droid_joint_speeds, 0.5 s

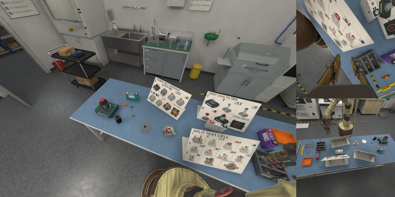R joints 58 1 28 96 0 55 -112, 308 -433 279, 0 1 -100, 81 -59 0, 36. Torso joints 279. Base. Camera 51 205 919, 65 15 -75, 22 -97 0

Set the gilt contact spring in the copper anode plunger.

[0.27, 0.42, -0.02, -0.37, -0.01, -0.03, -0.53, 0.73, 0.000, 0.000, 0.000, 0.000]
